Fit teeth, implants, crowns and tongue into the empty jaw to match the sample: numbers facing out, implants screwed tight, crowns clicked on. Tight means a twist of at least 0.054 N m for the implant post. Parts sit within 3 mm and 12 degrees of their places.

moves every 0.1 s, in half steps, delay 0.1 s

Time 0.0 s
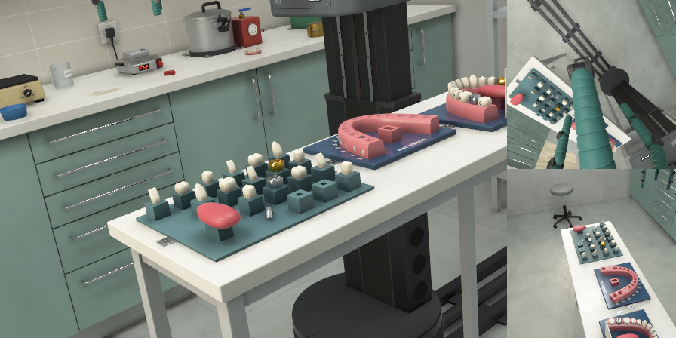C518 R442522581499600499440500580128e489432614

hold
R500504500
R500512500e500512500
R500524500e500526500
R500534500e502536500
R500544498e500540500
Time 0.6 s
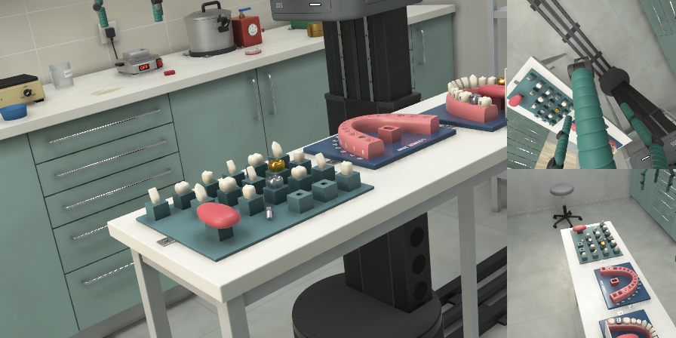C518 R442526581499600499440500580128e489435614

R500552498e498542498
R500546500e500540500
R500540502e502540500
R500538500e500540500
R500540500e500540500
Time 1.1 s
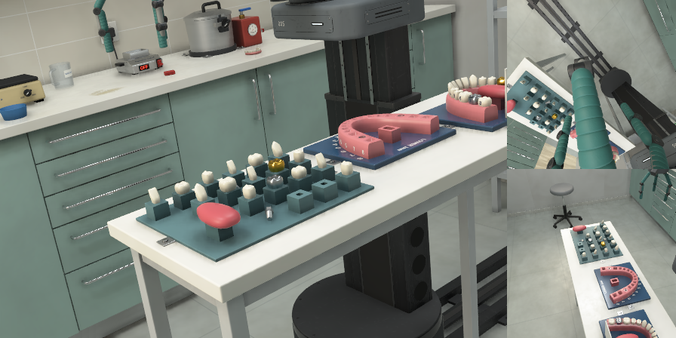C518 R442538581499600499440500580128e489446614

R500542500e500540500
R500540500e500540500
R500538500e500540500
R500538500e500540500
R500540500e500540500
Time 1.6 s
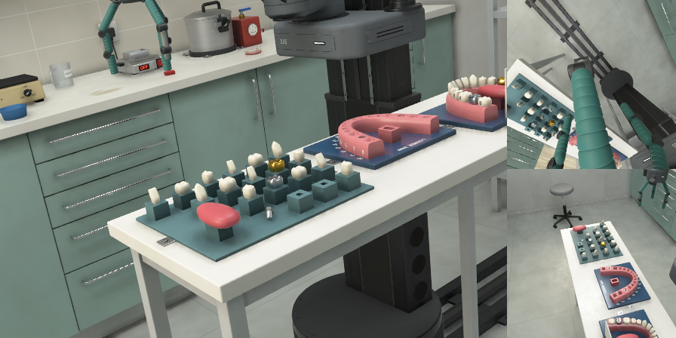C518 R442551581499600499440500580128e489459614

R500538500e500540500
R500540500e500540502
R500540500e500542500
R500542500e500542500
R500538500e500542500
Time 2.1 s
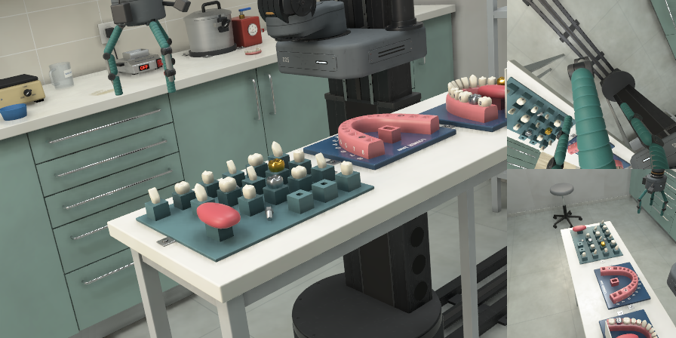C518 R442562581499600499440500580128e489470614

R500528500e502538502
R500516500e502524502
hold
hold
hold
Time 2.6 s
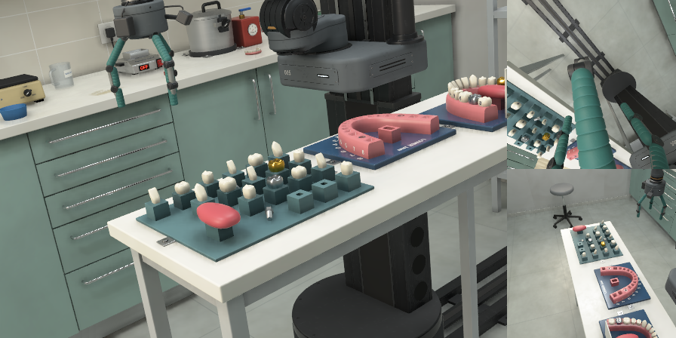C518 R442566581499600499440500580128e489476614

B502500504
B507500511
B513500520
B519500529
B524499539
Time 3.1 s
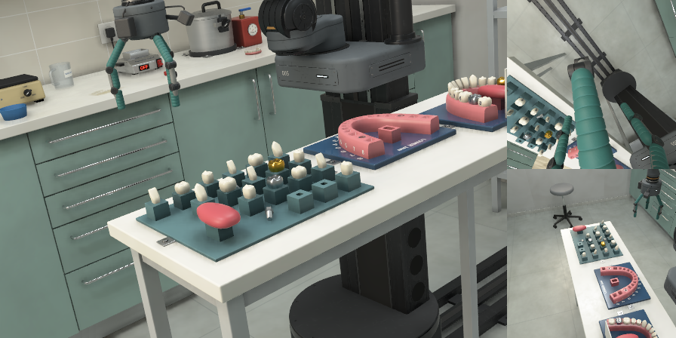C518 R444566572499600499435500576128e489476608

B530498547
B535497554
B540495560
B544493567
B548490572
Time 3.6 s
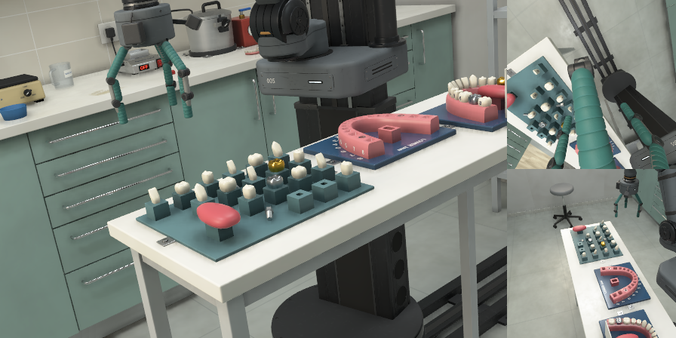C518 R451566545500600499422500563128e488476591

B551486576
B552482578
B552479580
B551476580
B549473580
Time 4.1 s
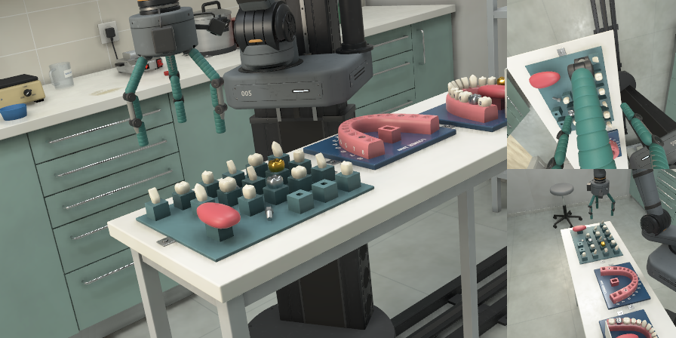C518 R467566506500600499406500535128e489476559

B546471579
B543469576
B538468573
B534468570
B529470563
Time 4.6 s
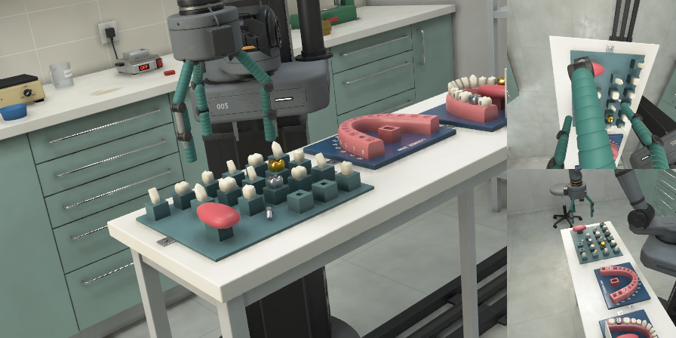C518 R485566483500600499400500506128e491476540

B524472556
B520475550
B516479542
B512483534
B508487525
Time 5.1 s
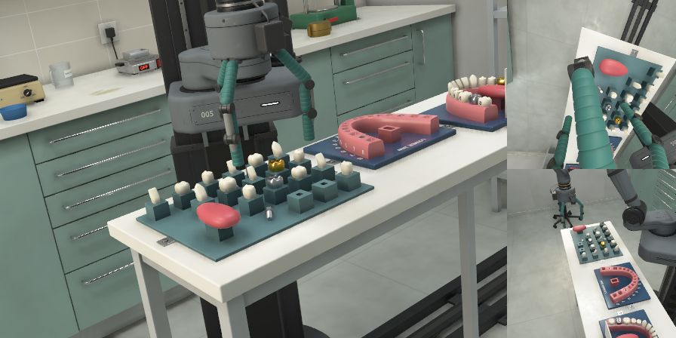C518 R497566476500600499401500490128e493476534

B505491516
hold
hold
hold
hold
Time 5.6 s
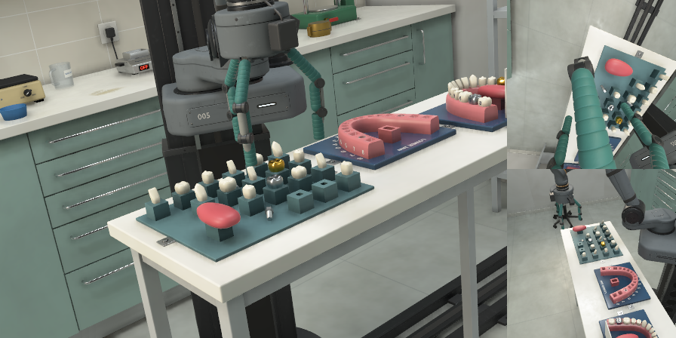C518 R500566476500600499401500486128e493476532

hold
hold
hold
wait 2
R500500498
R498500494500502500500
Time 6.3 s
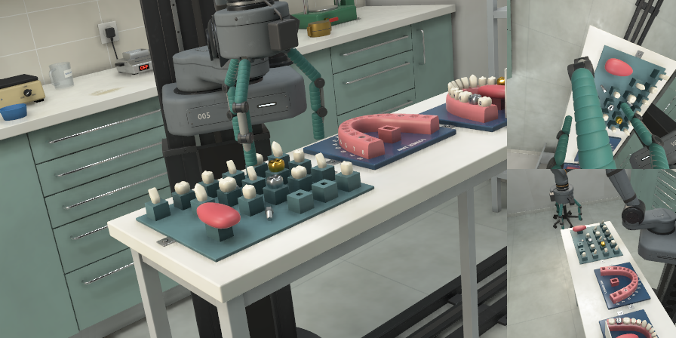C518 R500566475500600499401500486128e493476532

R497500490500504500500
R497498488500504500500e489502489
R497498486500506500500e483500485
R493500484500508500500e483502485
R493500484500508500500e483504483
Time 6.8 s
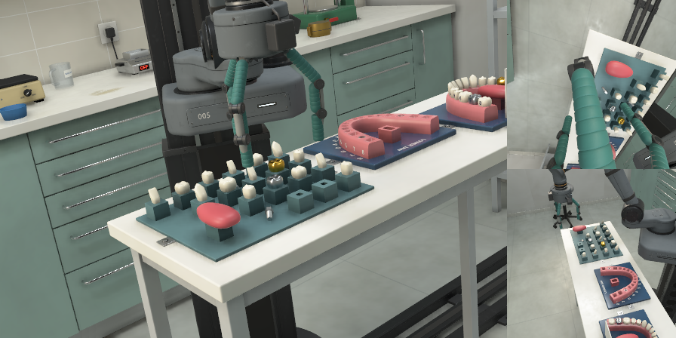C518 R499565473500600499400500490128e491476530

R493498482500508500500e481504483
R491498483500510500500e477504482
R489498483500510498500e475506482
R489498483500510498500e473506484
R489498485500512500500e471506484
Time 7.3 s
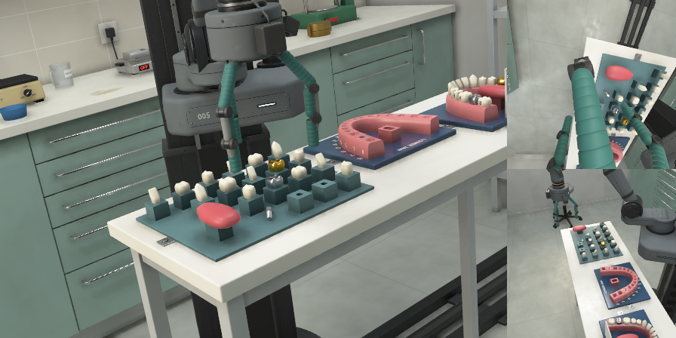C518 R496565468500600500400500500128e485478524

R489498489500514500500e469506488
R487498491500514498500e469508490
R488498495500514498500e468508494
R488498499500514500500e466508496
R488498503500514500500e466508500
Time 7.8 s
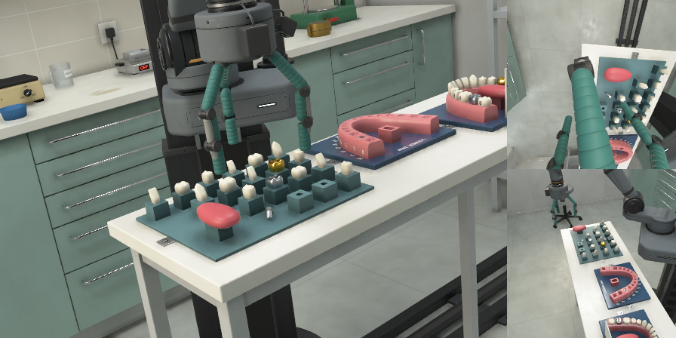C518 R494565466500600500401500512128e478480521

R489498509500516500500e466510504
R489498513500516498500e466510508
R491498517500514498500e469510512
R493498520500514500500e471510516
R496498526500516500500e475510518
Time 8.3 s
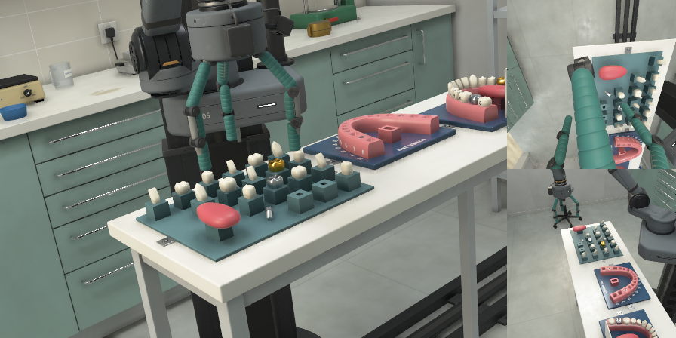C518 R490564469499600500404499528128e468483524

R498500530500516498500e475510522
R500500534500514498500e478512526
R500498536502514500500e482512527
R503498538502514500500e486510527
R507500538500514500500e490510529
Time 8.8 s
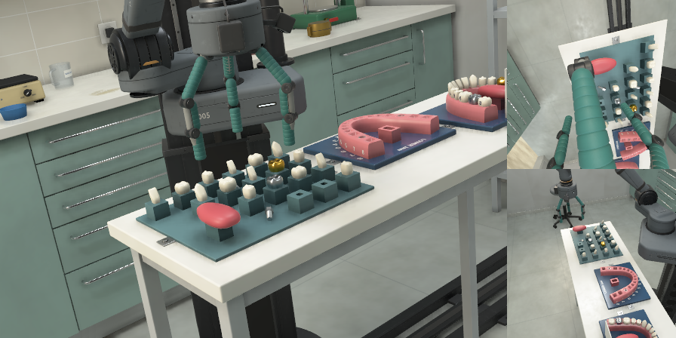C518 R490564478499600499408500540128e464485529

R509500539500512498500e488510533
R509500539502510498500
R509500538502510500500
R510500535502510500500
R510500533500510500500e500522528
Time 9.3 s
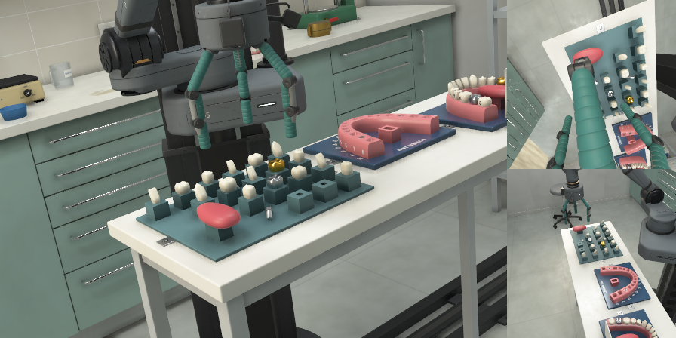C518 R493564488500600500413500550128e462486537

R508500532500508500500e500528526
R508500532502508500500e501514520
R510500523502506500500e503504514
R509502517500504500500e503502514
R505500514500504498500e499502512
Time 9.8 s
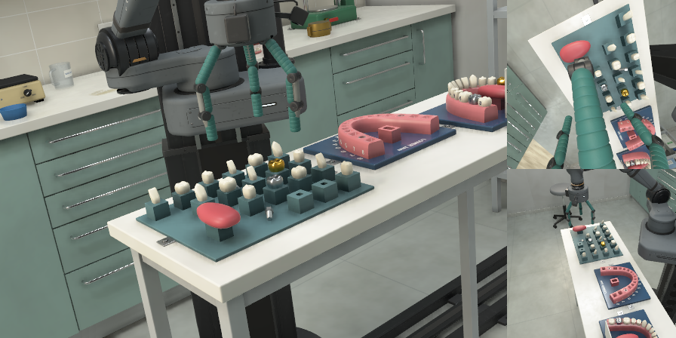C518 R495564496499600500417500556128e462489544

R503498510e498500506
R502500504e500502502
R502502502
hold
hold
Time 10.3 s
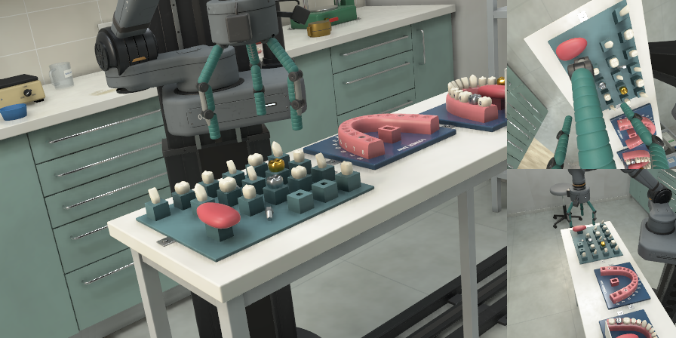C518 R496564498500600500418500558128e462490546

hold
R498506498500500500489
R496512498500500500477
R494514500
R494514500500500500470
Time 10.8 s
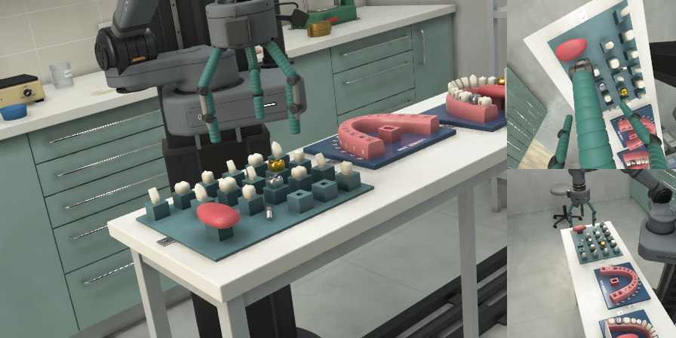C518 R495566497500600500418500558117e461490546

R494512498
R496512498500500500474
R496514498
R496514498500500500481
R496512500
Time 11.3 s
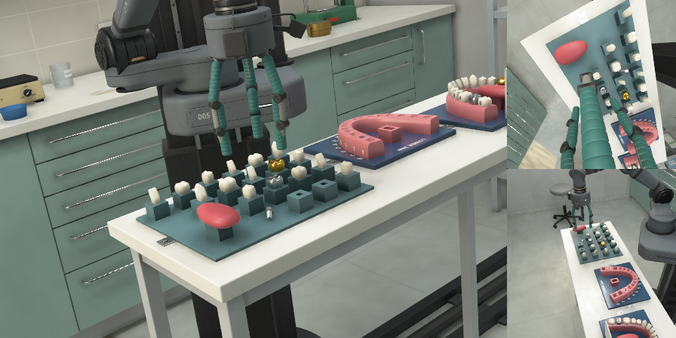C518 R494569497500600500418500558079e461492546

R496514500500500500481
R496514498
R496514498500502500484
R496514500
R496514500500500500481
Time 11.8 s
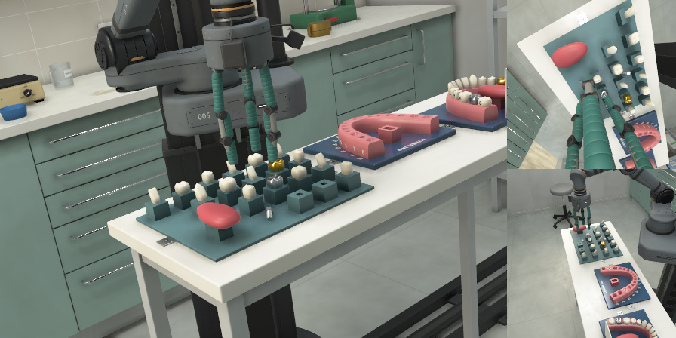C518 R492573497500600500419500558049e461493546

R498512500
R498514498500500500483
R498514498
R498514500
R500516500
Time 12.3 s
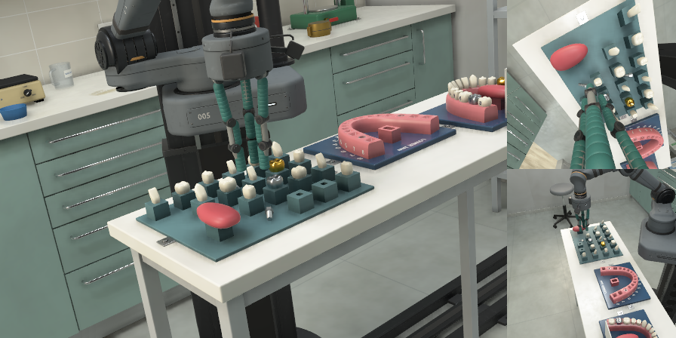C518 R492577497500600500419500558026e461494546

R500516500
R500512502
R500506500
R500502500
hold
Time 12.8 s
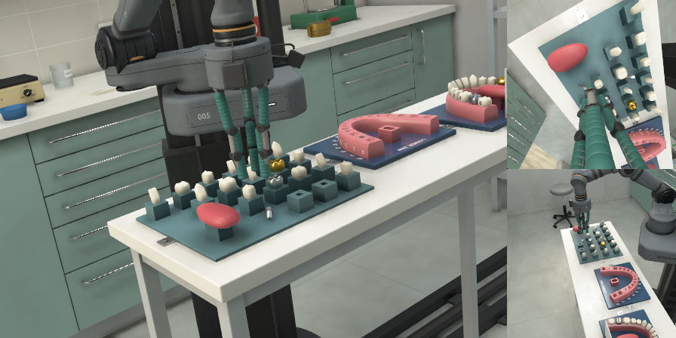C518 R492580497500600500419500558026e461495545

hold
R514508499500502500500
R526516498500504502500
R522532499500504502500
R508544499
R498548502
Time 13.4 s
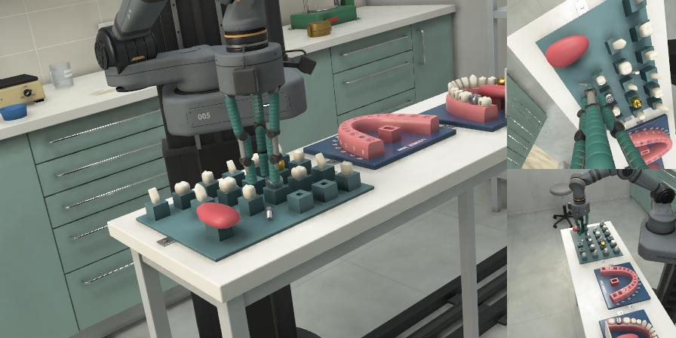C518 R496584496499600501420499560026e464498544

R498546500
R500540500
R500530500
R500518500
R500512500
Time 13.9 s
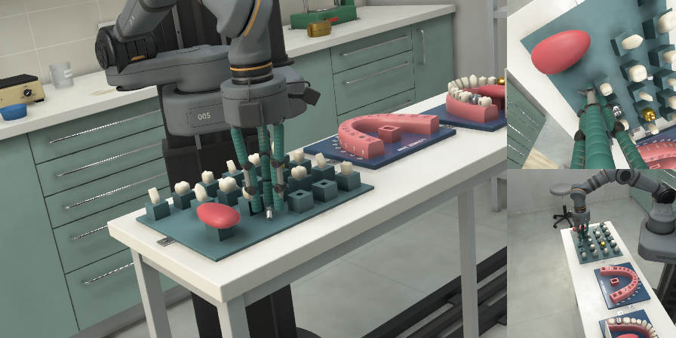C518 R496595497499600500420499560026e465503543

hold
R500502500
hold
hold
R500500500500500500487
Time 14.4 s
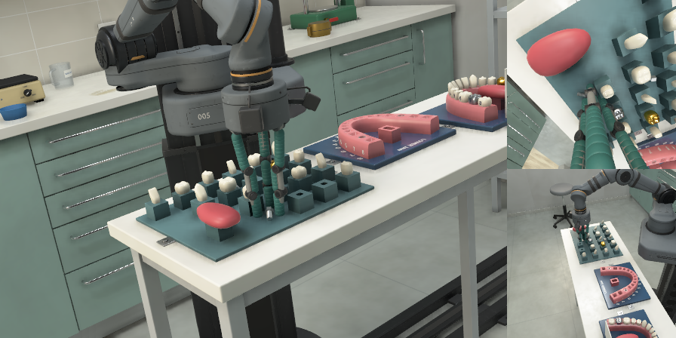C518 R496597497499600500420499560026e465504543

hold
hold
hold
hold
hold
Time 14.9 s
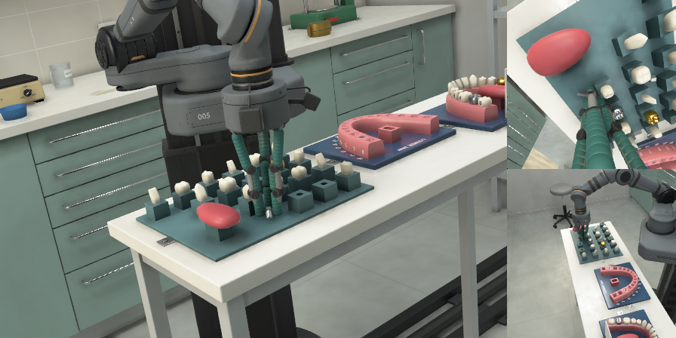C518 R496597497499600500420499560017e465504543

R500486500
R500462500
R500450500498494500500
R500458500498486504500
R500472498497472508500
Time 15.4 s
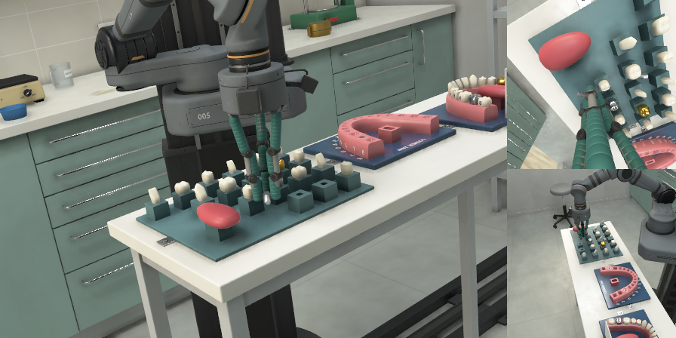C518 R496589497499600499418500557017e464500544

R500484496495456514500
R500488498493448517500
R500490498493446519500
R502488496495446520500
R502490496498446522500
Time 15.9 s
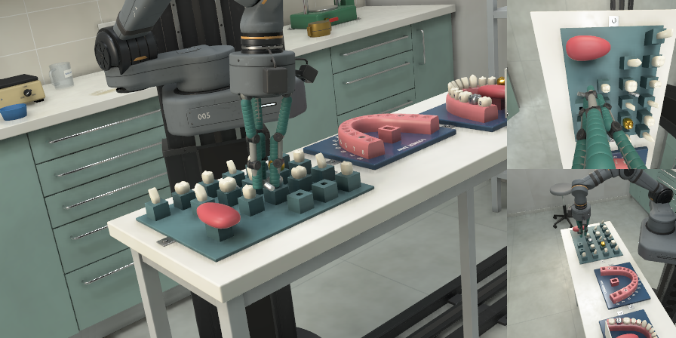C518 R495584496487599491402489517017e468496546

R504492494499446522500
R504492494499446522500
R504492496502448524500
R506494494504448526500
R507496491504448528500e530508500
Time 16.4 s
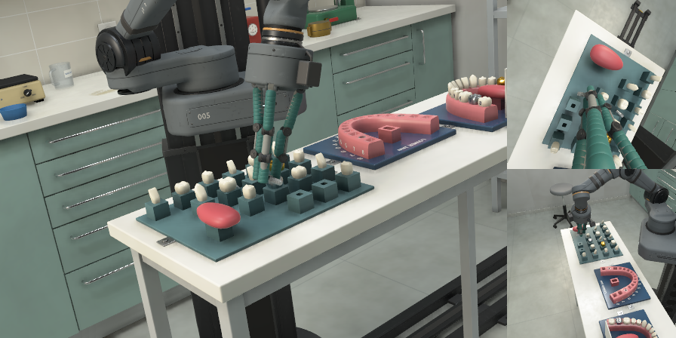C518 R496582495474594480411469468017e474493547

R507498491506450528500
R508498493508450528500
R508498493508450530500
R508500493510452531500
R508502493510454533500
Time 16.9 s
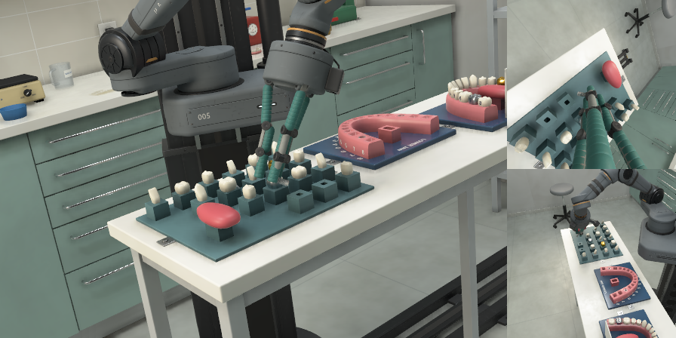C518 R498582493461587470447453430017e482494546

R506504494512454533500
R506506494514454533500
R504506494514456535500
R504508496514458535500
R502510498516462535500
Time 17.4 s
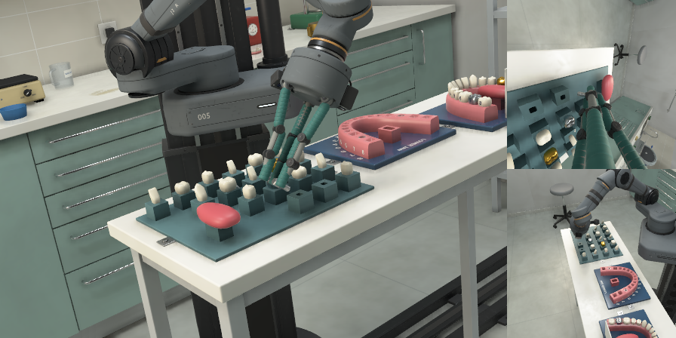C518 R500583491449577461498454411017e492497544

R502512498514468531500e528520500
R500520498509478521500
R500532500505490508500
R502530502
R506514504
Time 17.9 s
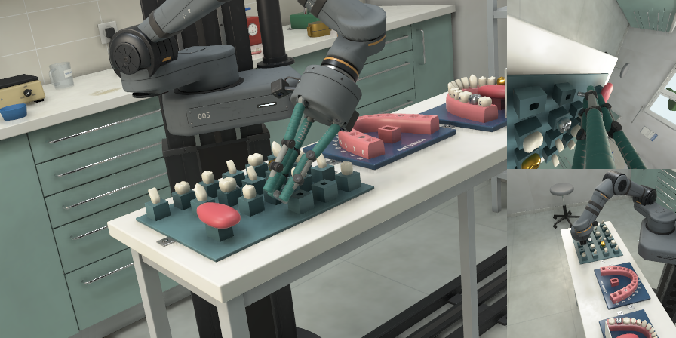C518 R500589491443570457525465410017e499503543

R508498505
R509490507
R507490508
R506490506
R508490505
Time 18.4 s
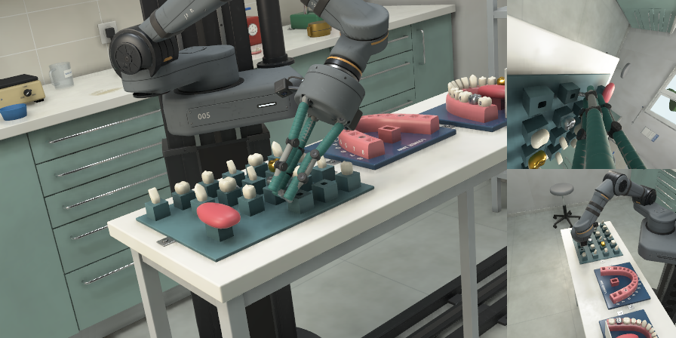C518 R502588492444571457525465410017e500502544

R508492503
R506496504
R506496504
R506498504
R504498504
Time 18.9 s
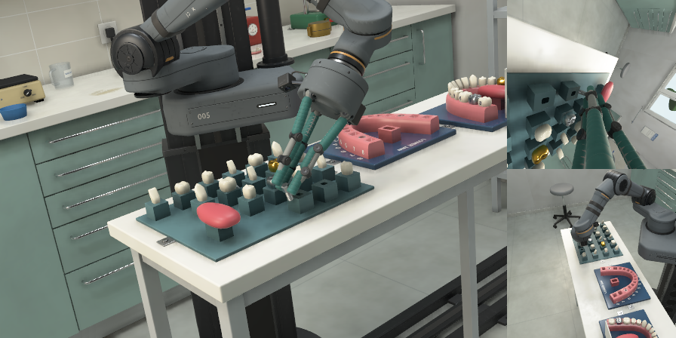C518 R504586493444571457525465410017e501501545

hold
hold
hold
hold
R500488502
R502476504
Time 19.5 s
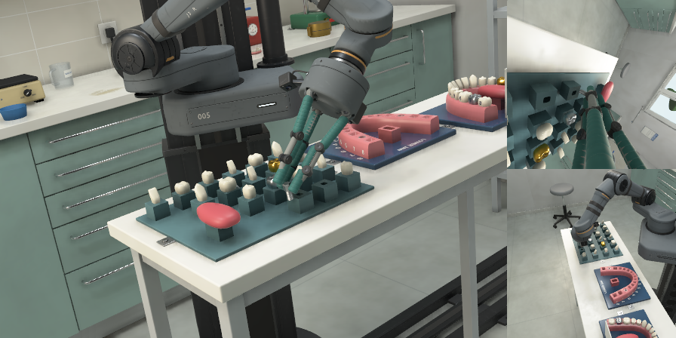C518 R504586494444571457525465410017e501501545

R511480511
R521492517
R519506515
R511518507
R502522502
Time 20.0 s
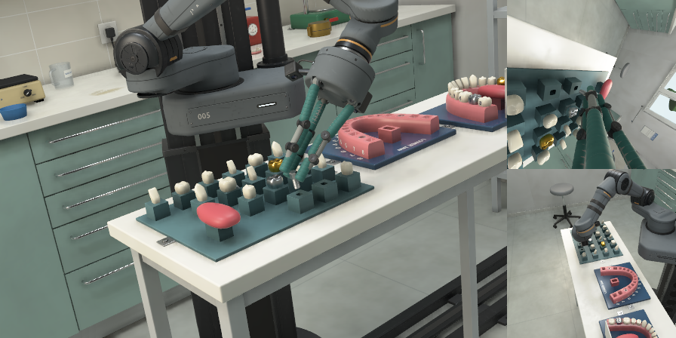C518 R508583497444571457525465410017e502500546

R500520500
R500520500
R500518502
R500510502
R498506500
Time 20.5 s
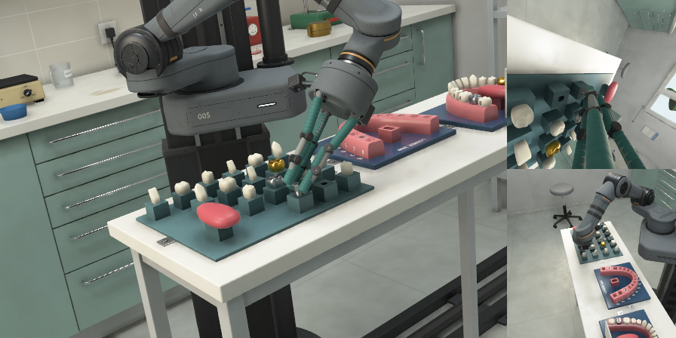C518 R508588497444570457525464410017e504503546

hold
hold
R500502498500500500512
hold
hold
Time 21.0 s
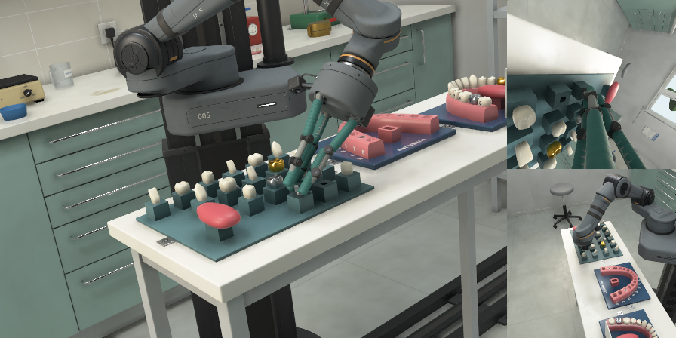C518 R508589497444571457525465410019e504503546

R498502500
hold
hold
R500502500503506488500
R500504500508514473500e456484495
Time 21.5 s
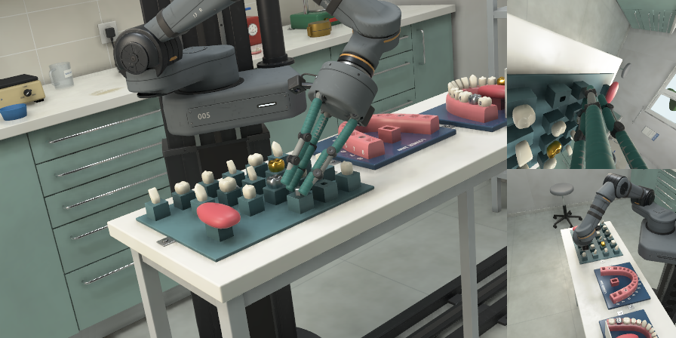C518 R508589497444571457525465410026e504503546

R502504500510516467500
R506504500510516467500
R508502501510518467500
R512502499510518467500
R514502499510518469500
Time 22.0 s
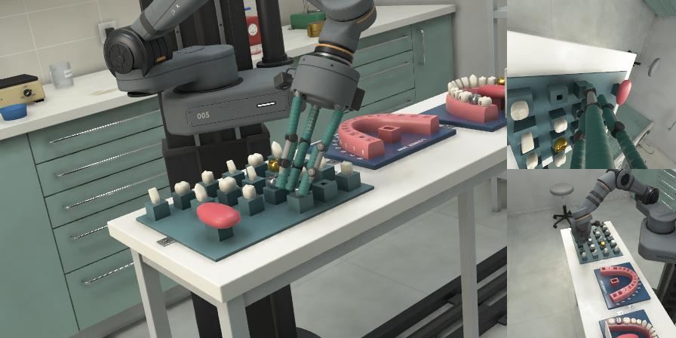C518 R506589497460587471501469405027e491497544

R516504499512518469500
R518504499512518469500
R518504499512520469500
R520504499514520469500
R522504499514520469500
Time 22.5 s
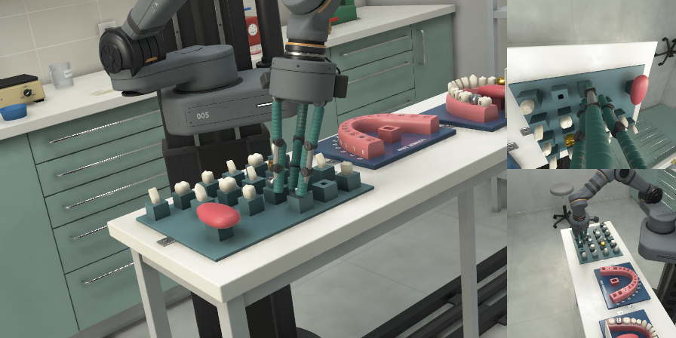C518 R506590498482598489475485404028e478494540

R526506498512518471500
R526506498510516477500
R522506499507510487500
hold
hold
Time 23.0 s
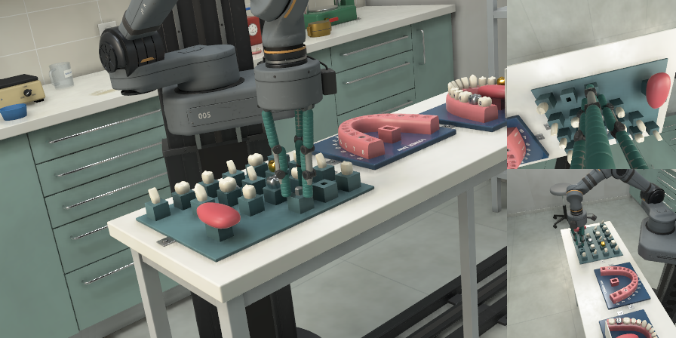C518 R509590498499600500462500408027e473494538

R500502500500500500482
R500502500
hold
hold
hold
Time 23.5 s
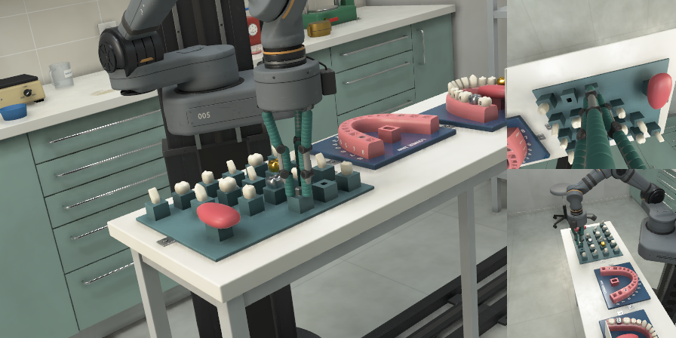C518 R509591497500600500462500408014e473494538

hold
R500498502
R500480504
R502460504500498500500e495486508
R507442510500490500500e495478512
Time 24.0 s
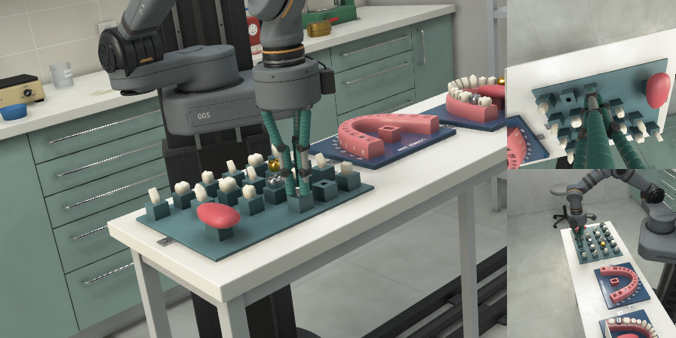C518 R509589497499600500462500408011e473493538

R511436517500482500500e495474518
R522448531500478500500
R535466548502476500500
R549484567502472500500
R555496578500468502500
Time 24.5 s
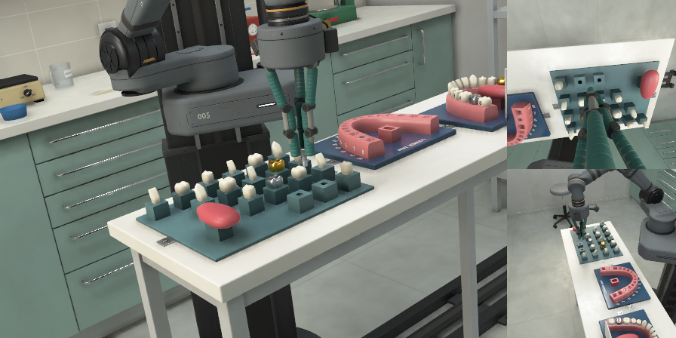C518 R514575505500600500477500403011e472487544

R558500584500466502500
R558500584502468500500
R558500582502468500500
R558500582502468500500
R560500584502466500500
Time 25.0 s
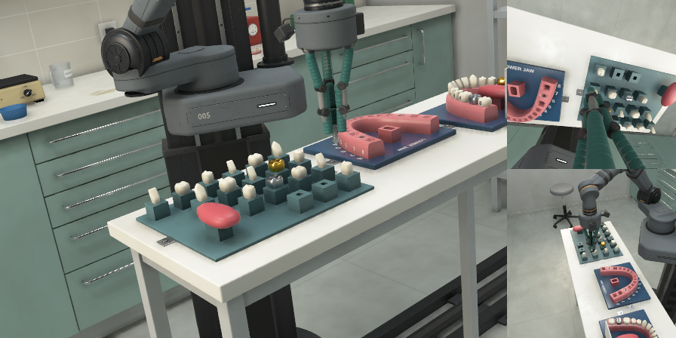C518 R529575527499600500508500400011e480484553

R560500584500466500500e534508532
R558500582500468498500
R558500582502468498500
R560500582502466500500e546502521
R560502582502468500500e550502521
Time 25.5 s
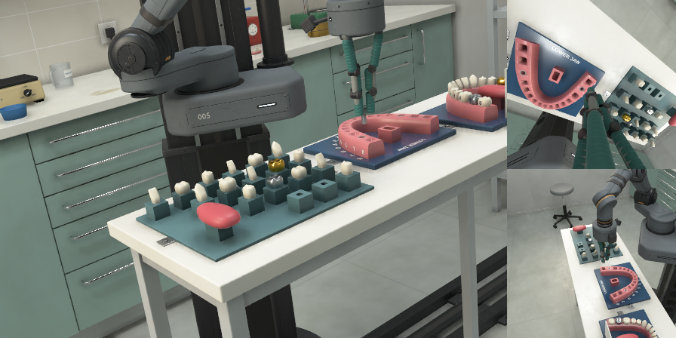C518 R545575550500600500538500408011e490486561

R560502584502468500500e550506523
R558502582500468500500e550514527
R555504578500468498500e550518529
R551508571502472498500e548522527
R538510554502478498500
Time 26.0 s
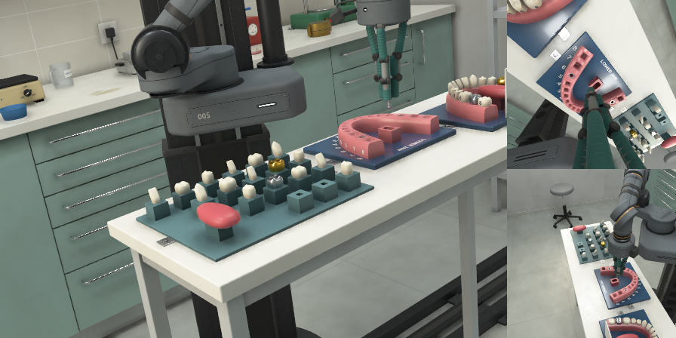C518 R561575573499600500565500424011e505488568

R525512536502484500500
R513514517
R506516504500498498500
R500512498
R498506500
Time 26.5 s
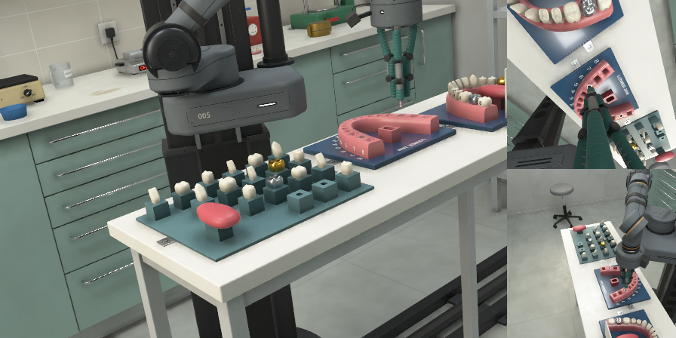C518 R567579581499600500574500432011e511492572

hold
R500502500
hold
hold
hold
R500510502
